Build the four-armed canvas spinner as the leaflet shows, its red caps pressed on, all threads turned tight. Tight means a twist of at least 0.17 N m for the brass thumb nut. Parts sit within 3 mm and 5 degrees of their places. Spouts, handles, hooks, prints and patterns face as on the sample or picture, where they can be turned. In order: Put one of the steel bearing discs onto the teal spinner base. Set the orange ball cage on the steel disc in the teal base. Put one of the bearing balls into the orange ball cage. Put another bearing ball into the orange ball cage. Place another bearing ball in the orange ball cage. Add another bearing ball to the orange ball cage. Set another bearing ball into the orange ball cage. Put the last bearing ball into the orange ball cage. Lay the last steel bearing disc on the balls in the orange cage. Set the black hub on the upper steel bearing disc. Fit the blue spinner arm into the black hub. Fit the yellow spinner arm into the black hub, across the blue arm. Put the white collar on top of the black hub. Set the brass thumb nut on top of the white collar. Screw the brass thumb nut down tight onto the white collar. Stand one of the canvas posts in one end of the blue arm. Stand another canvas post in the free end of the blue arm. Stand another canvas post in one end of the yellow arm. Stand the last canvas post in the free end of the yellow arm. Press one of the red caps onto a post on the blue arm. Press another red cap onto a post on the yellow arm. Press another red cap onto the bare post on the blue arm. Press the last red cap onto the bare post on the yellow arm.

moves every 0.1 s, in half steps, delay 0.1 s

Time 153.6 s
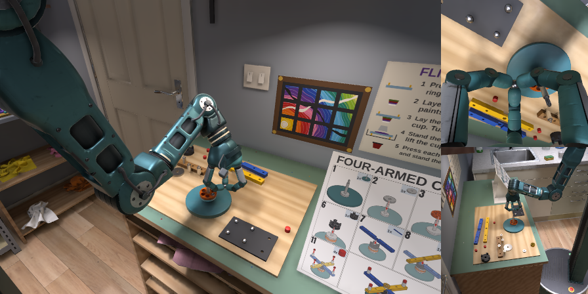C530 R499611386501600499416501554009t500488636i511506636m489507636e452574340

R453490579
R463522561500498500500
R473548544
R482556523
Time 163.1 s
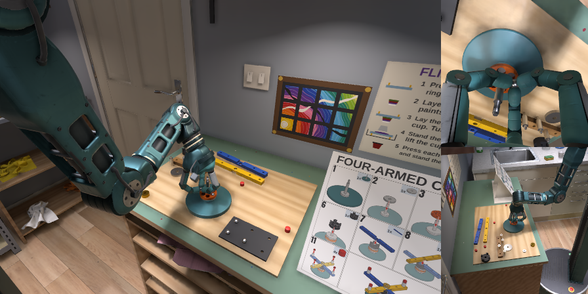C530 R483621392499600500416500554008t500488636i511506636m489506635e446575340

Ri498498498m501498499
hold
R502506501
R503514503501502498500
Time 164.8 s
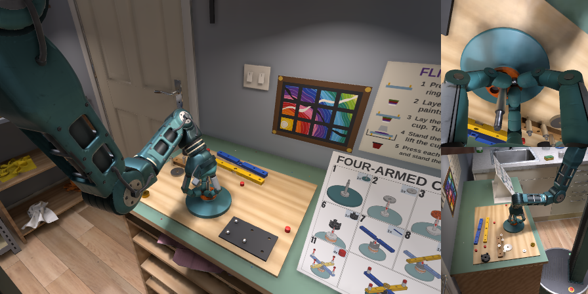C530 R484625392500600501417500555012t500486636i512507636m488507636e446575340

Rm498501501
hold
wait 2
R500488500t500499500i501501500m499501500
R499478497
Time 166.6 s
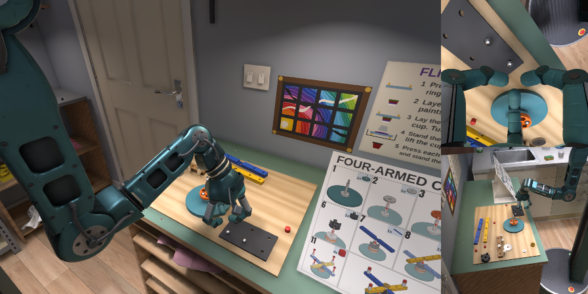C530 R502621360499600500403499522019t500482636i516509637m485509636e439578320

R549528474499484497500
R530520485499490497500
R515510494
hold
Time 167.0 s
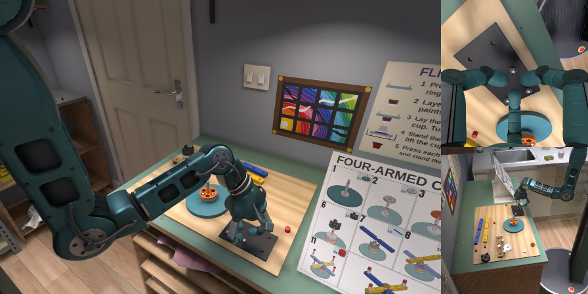C530 R513627354500600500400500510019t500482636i516509637m485509636e440578320

R500500500500500500500
hold
hold
R500508500
R498516499
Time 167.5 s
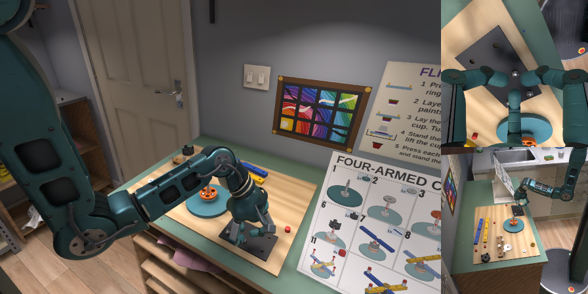C530 R514627354500600500400500509019t500482636i516509637m485509636e441578320

R498524499
R500528500
R500524500
R500518500
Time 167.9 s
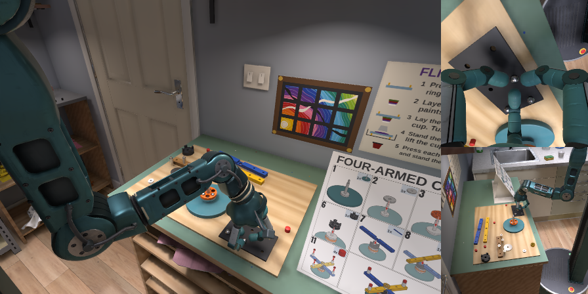C530 R513631354500600500400500509019t500482636i516509637m485509636e440578320

hold
hold
hold
Rt500505501i496497500m504498500
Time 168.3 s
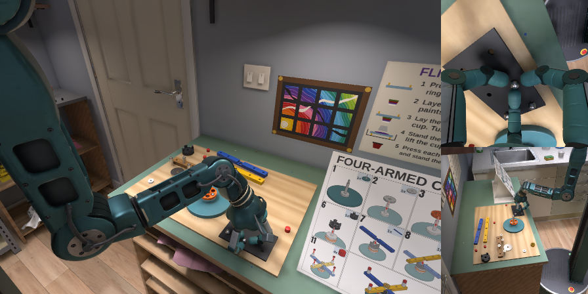C530 R513634354500600500400500509019t500482636i516509637m485509636e440578320

hold
Rt500505500i496497500m504498500
Rt500505500i495497500m504497500
Rt500500499m500500499
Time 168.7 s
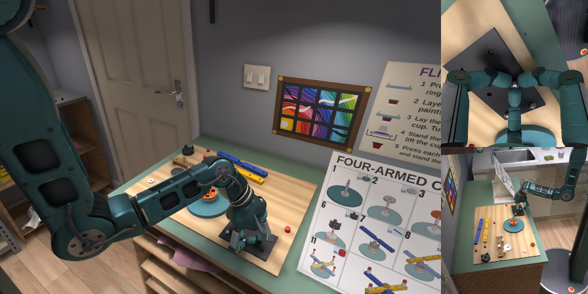C530 R514634354500600500400500509010t500487637i512507637m488507637e440578320

Rt500501499i498499498m503499498
Rt500502497i497498496m504498496
Rt500502498i498499497m504498498
Rm503498498
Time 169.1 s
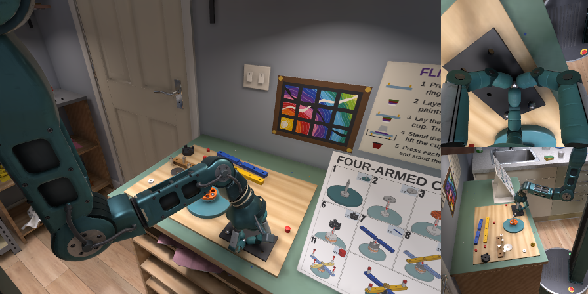C530 R513634354500600500400500509009t500488636i511506636m488507636e440578320

R500498500
R499492502
R497484501500498500500
R490476511500494500500
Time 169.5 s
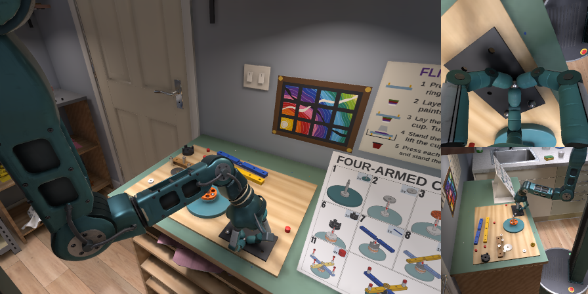C530 R513633354500600500400500509009t500488636i511506636m489507636e440578320

R479472525500488500500
R465470541500478500500
R451470558500472500500
R442472567500468500500
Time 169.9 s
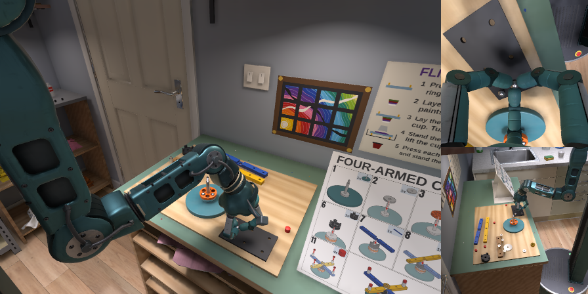C530 R508627360501600500400501497009t500488636i511506636m489507636e439578319

R441478569501466503500i497498498m503498498
R443482570501466503500t500502499m503498498
R444484568500466500500m504497498
R449488563500470500500
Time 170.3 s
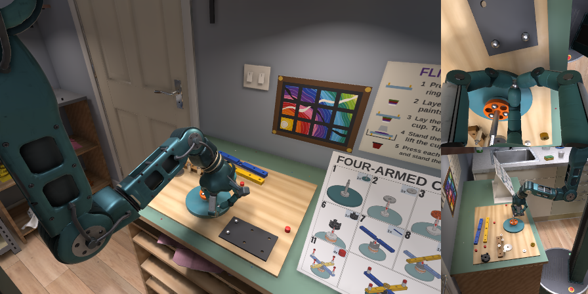C530 R495622375501600500404501472009t500488636i511506636m489507636e438578319

R460492556501476503500
R475496549501484503500
R493502540
R502504526
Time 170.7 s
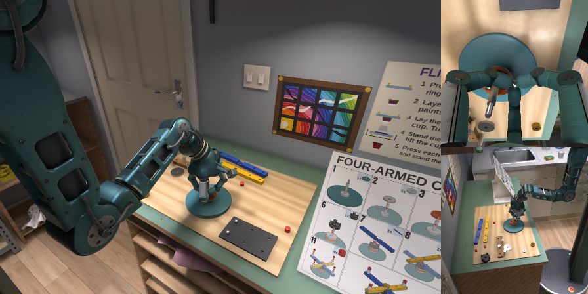C530 R487621386500600500409500458009t500488636i511506636m489506636e440578322

R503502511
hold
hold
R499508502502498501500
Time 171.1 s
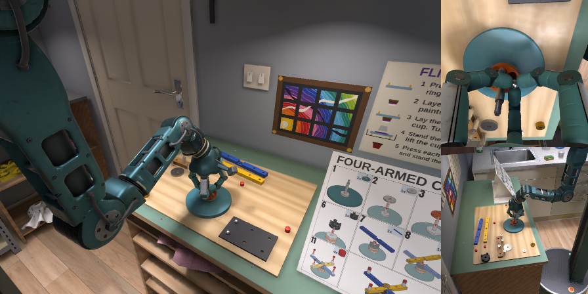C530 R487621389500600500409500458009t500488636i511506636m489506636e441577324

R501514504500496500500
R501516504
R501514503
R500510500
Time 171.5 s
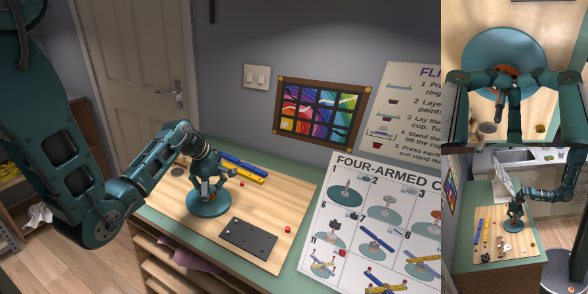C530 R487623389500600500410500456009t500488636i511506636m489506636e441577324

hold
hold
hold
Rm502498498
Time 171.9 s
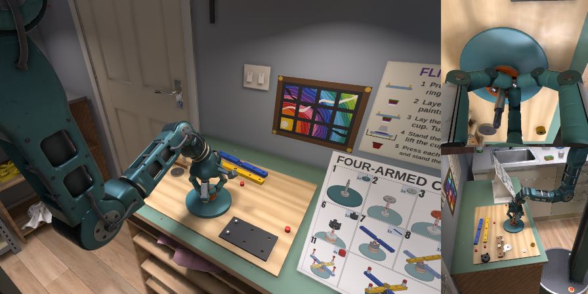C530 R487625389500600500410500456009t500488636i511506636m489506636e441577324

Rt500501499i499499499m501499499
Rt500499500i501500500m499500500
Ri501501500
Rt500498500i502501500m498501500
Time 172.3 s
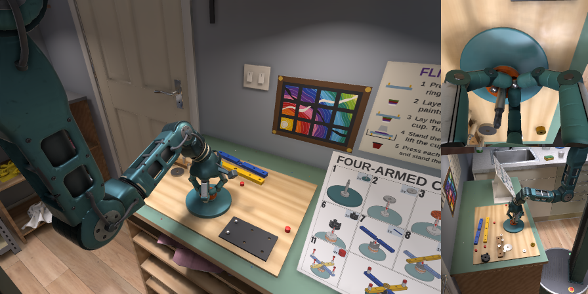C530 R487625389500600500410500456010t500487636i512507636m488507636e441577324

Rt500497500i502501500m498501500
Ri502501500m497502500
Rt500498500
hold
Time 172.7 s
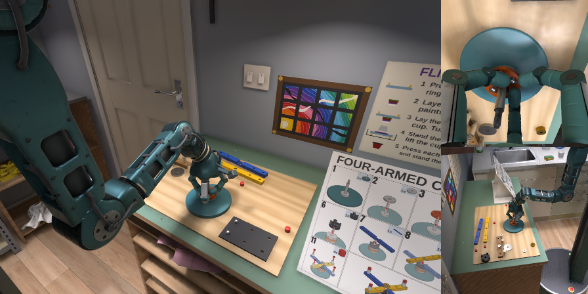C530 R487625389500600500410500456015t500484636i514508636m486508636e441577324

Rt500499500m498501501
Rt500499500
hold
hold
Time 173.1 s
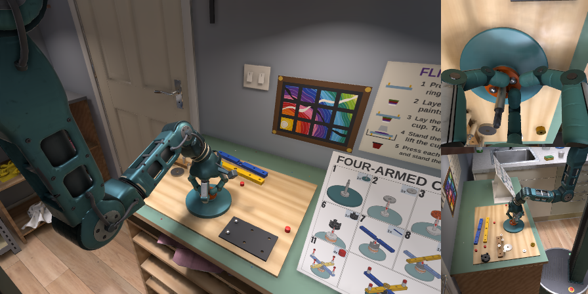C530 R487625389500600500410500456017t500483636i514508636m485508636e441577324

hold
hold
hold
hold
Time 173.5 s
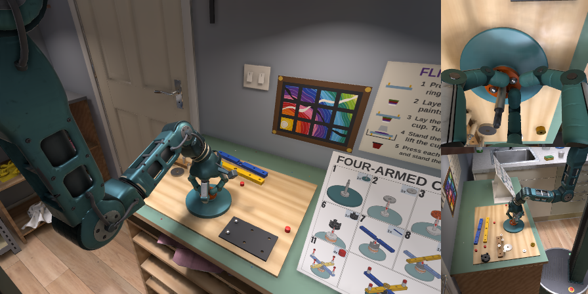C530 R487625389500600500410500456017t500483636i514508636m485508636e441577324

hold
Rt500500501
R500500500t500499501i501501500m498501502
R500490500
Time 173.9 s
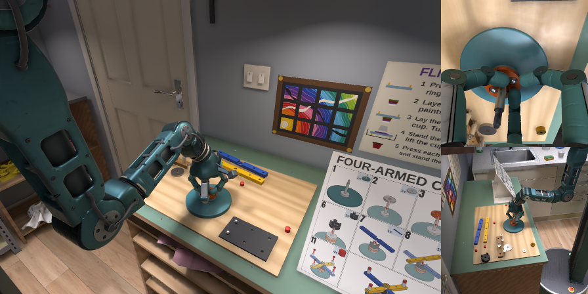C530 R487625389500600500410500456017t500483636i514508636m485509636e441577324

R501480498
R506476487500504500500m500500499
R514476471500510500500
R522482453500518500500
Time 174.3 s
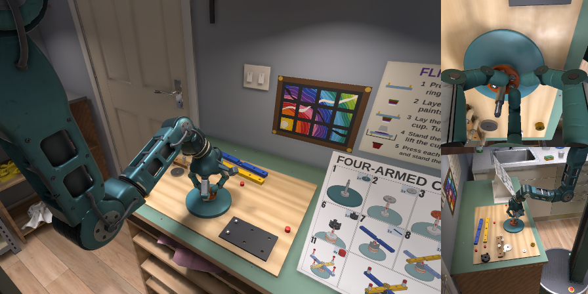C530 R488621388500600500409500458019t500482637i515509636m484509637e441577324

R530492441500524500500i501500500
R537506428500528500500
R541518421500530500500
R538530424498528499500
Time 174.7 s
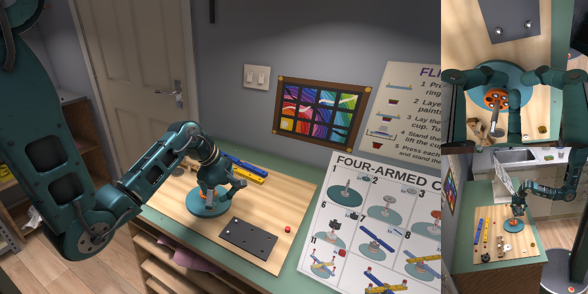C530 R495620374500600501403500475020t500482637i516509636m484509636e439578320

R532534435498524499500
R524528453498518499500
R516520470500512500500
R509512484501506498500
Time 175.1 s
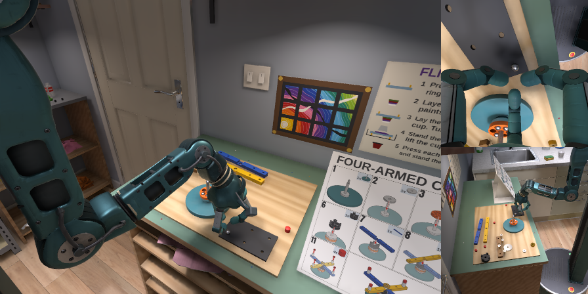C530 R502626362499600500400499491020t500482637i516509636m484509636e436578317

R502504494
hold
hold
R499506502
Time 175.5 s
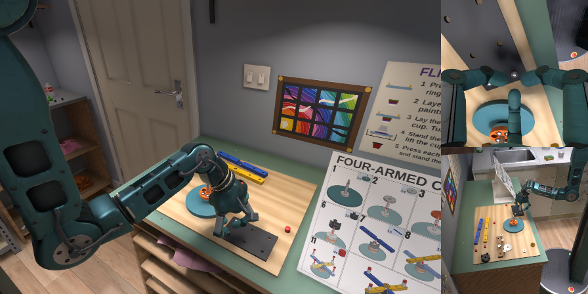C530 R503627360500600501400500493020t500482637i516509636m484509636e435578316

R499516502
R499524502
R499528502
R500524500
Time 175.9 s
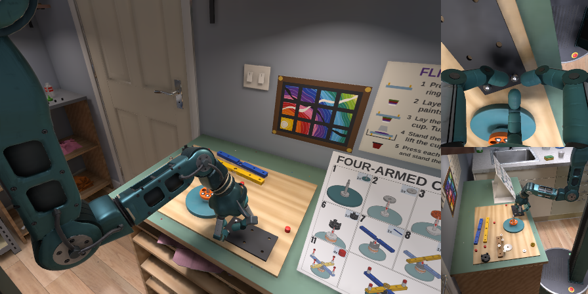C530 R503631361500600500400500493020t500482637i516509636m484509636e435578316

R500518500
hold
hold
R500500500
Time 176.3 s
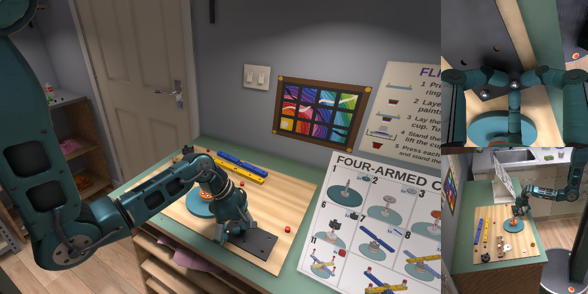C530 R503634361500600500400500493020t500482637i516509636m484509636e435578316

hold
Rt500503500i498499500m502499500
Rt500505500i496498500m504498500
Rt500505500i496498500
Rt500505500i496497500m504498500
Rt500502500i496497500m504498500
Rt500500499i499500499m500500499
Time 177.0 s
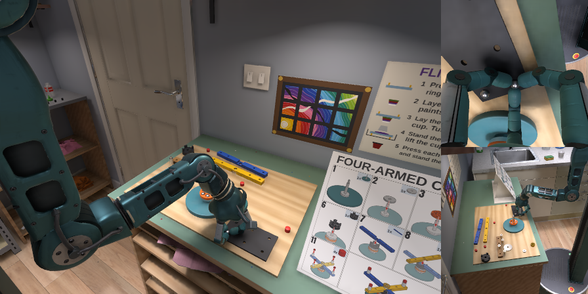C530 R503634361500600500400500493011t500487637i512507637m487507636e435578316

Rt500502497i497498497m503498497
Rt500503497i496498496m504498496
hold
R500498500m503498498
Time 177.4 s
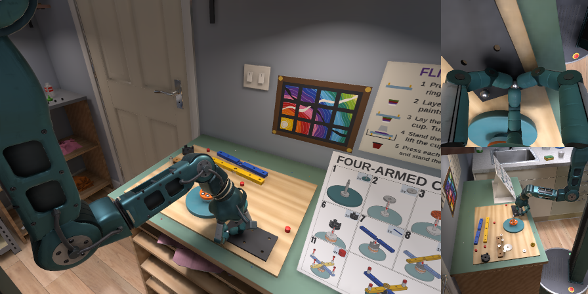C530 R503634361500600501400500493009t500488636i511506636m489507636e435578316

R500494500
R501486503
R501478509
R507470530498496499500
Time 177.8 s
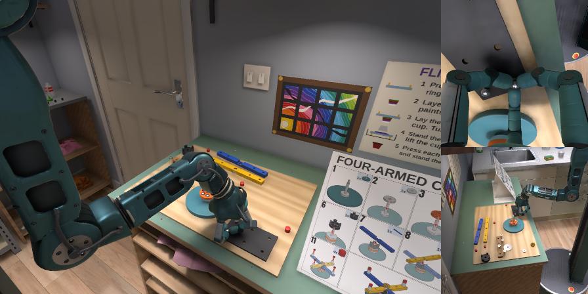C530 R503633361500600501400500493009t500488636i511506636m489507635e435578316

R513466555498490499500
R518470580499486502500
R515474600501482503500
R502480608500476500500
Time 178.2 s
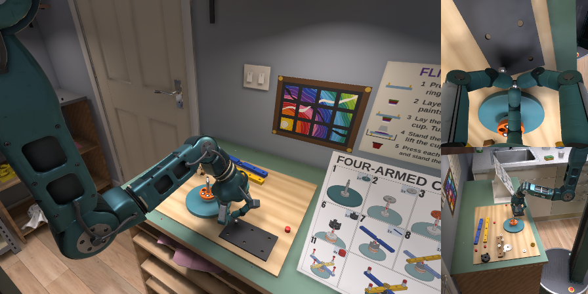C530 R504627369501600500401501488009t500488636i511506636m489507635e442578323

R485484602500472500500
R463486580502472501500
R446488554502474501500
R449492527502480501500
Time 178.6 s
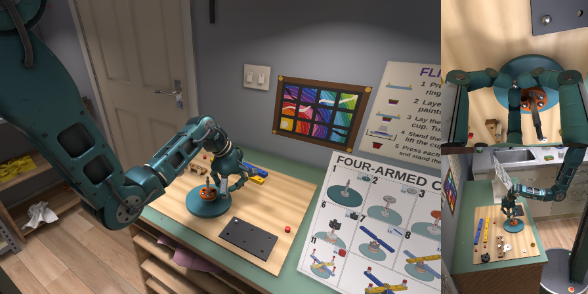C530 R501623393500600500405500468009t500488636i511506636m489507635e448576333

R459494509500486500500
R477496501
hold
hold
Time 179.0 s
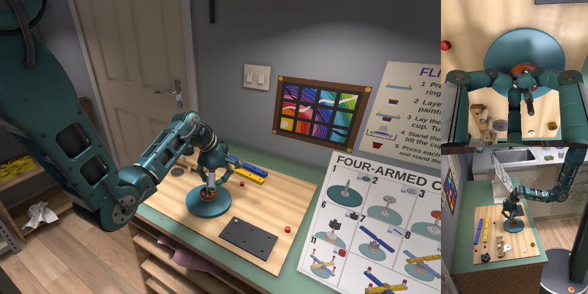C530 R492621396500600499409500458009t500488636i511506636m489507635e445576332

hold
R498508499502500501500
R496516499
R498518499
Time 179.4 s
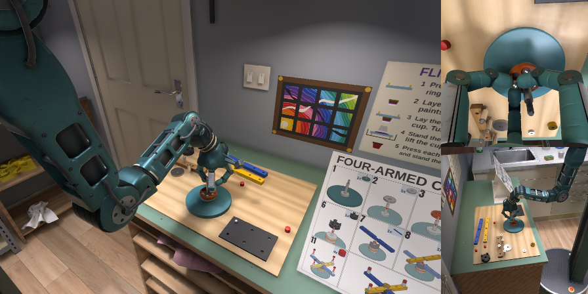C530 R492621396500600500409500458009t500488636i511506636m489507635e445576332

R500514500
R500508500
hold
hold
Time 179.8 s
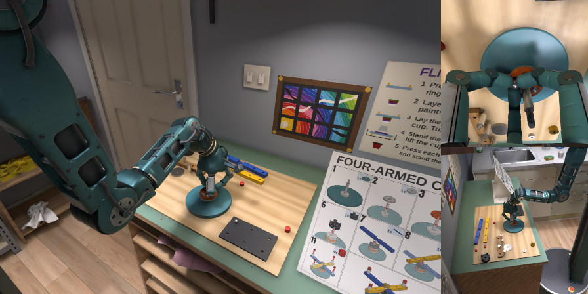C530 R492625396500600500409500458009t500488636i511506636m489507635e445577331

hold
Rt500501500i498499499m502499499
Rt500499500i499500500m501500500
Ri501500500m499500500
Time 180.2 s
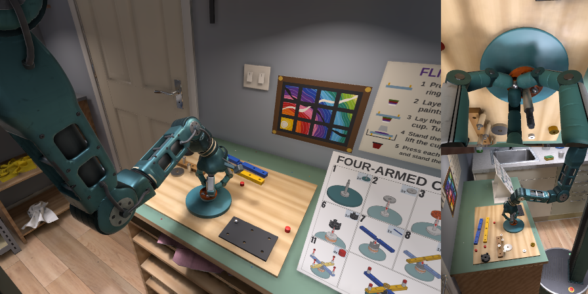C530 R492625396500600500409500458009t500488636i511506636m489507636e445577331

Rt500498500i502501500m498501500
Rt500498500i502501500m498501500
Ri502501500m498501500
hold
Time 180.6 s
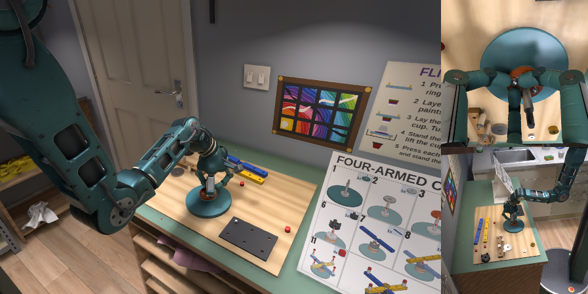C530 R492625396500600500409500458012t500486636i512507636m487507636e445577331

hold
Ri501501500
hold
hold
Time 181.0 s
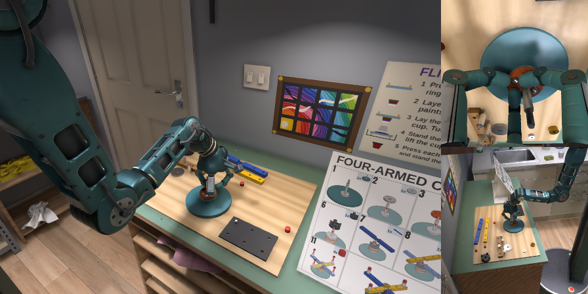C530 R492625396500600500409500458015t500485636i514508636m486508636e445577331

hold
hold
hold
Rm499501500
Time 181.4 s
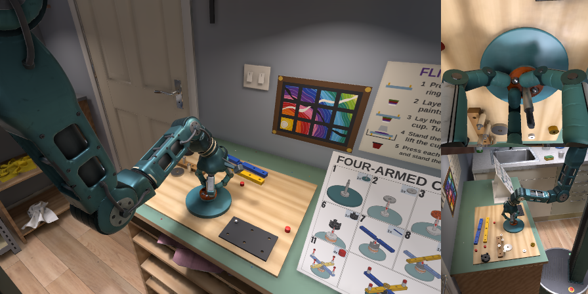C530 R492625396500600500409500458015t500485636i514508636m486508636e445577331

hold
hold
hold
hold
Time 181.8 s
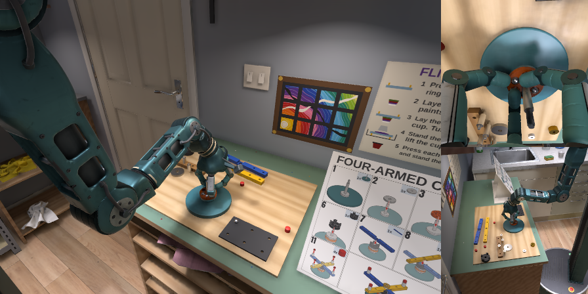C530 R492625396500600500409500458016t500485636i514508635m485508635e445577331

hold
Rm501500500
Ri500500501
hold
